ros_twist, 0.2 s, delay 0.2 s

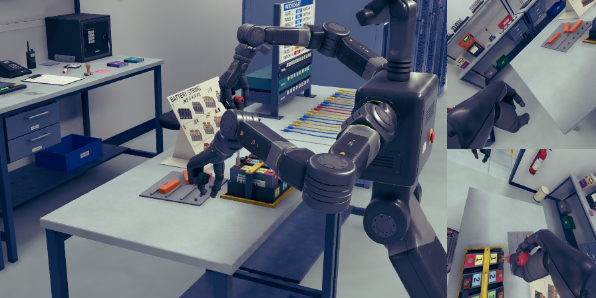R 494 -86 307, -15 -21 -97, 54 80 -26, 27, tips 17 26 126, 22 67 128, 3 69 129, -10 40 66, -22 39 60. L 366 372 201, 0 0 -100, -99 17 0, 6, tips 16 -32 124, 16 -62 126, 6 -43 74, -10 -40 66, -22 -39 59. Base. Camera -306 1658 792, 42 -85 -31, -90 -44 0

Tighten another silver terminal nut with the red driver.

right_twist: {linear: {x: -0.001, y: 0.003, z: 0.023}, angular: {x: 0.00, y: 0.00, z: 0.00}}
right_gripper: {position: 0.012}
right_thumb: {thumb_x: 0.000, thumb_y: 0.000, thumb_z: 0.000}
right_index: {index_x: 0.000, index_y: 0.000, index_z: 0.000}
right_middle: {middle_x: 0.000, middle_y: 0.000, middle_z: 0.000}
right_ring: {ring_x: 0.000, ring_y: 0.000, ring_z: 0.000}
right_little: {little_x: 0.000, little_y: 0.000, little_z: 0.000}
left_twist: {linear: {x: 0.000, y: 0.000, z: 0.000}, angular: {x: 0.00, y: 0.00, z: 0.00}}
left_gripper: {position: 0.006}
left_thumb: {thumb_x: 0.000, thumb_y: 0.000, thumb_z: 0.000}
left_index: {index_x: 0.000, index_y: 0.000, index_z: 0.000}
left_middle: {middle_x: 0.000, middle_y: 0.000, middle_z: 0.000}
left_ring: {ring_x: 0.000, ring_y: 0.000, ring_z: 0.000}
left_little: {little_x: 0.000, little_y: 0.000, little_z: 0.000}
cmd_vel: {linear: {x: 0.000, y: 0.000}, angular: {z: 0.00}}
